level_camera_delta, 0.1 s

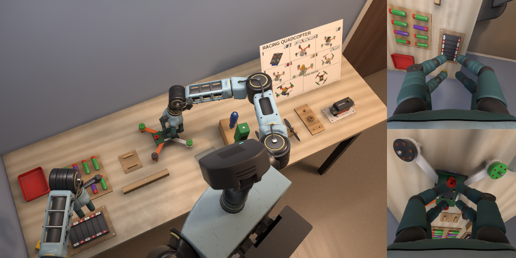R -55 1401 759, -14 98 -11, 60 -1 -80, 16, tips 19 -16 131, 19 16 131, -19 16 131, -19 -16 131. L -324 1206 371, 0 100 0, 59 0 -81, 16, tips 19 16 131, 19 -16 131, -19 -16 131, -19 16 131. Base. Camera 1477, 3 88 48, 100 -3 0

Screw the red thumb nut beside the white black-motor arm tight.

R505500494500449501499t500499500i500500500m500500500r500500500 L500500500500500500501t500500500i500500500m500500500r500500500 B500500500
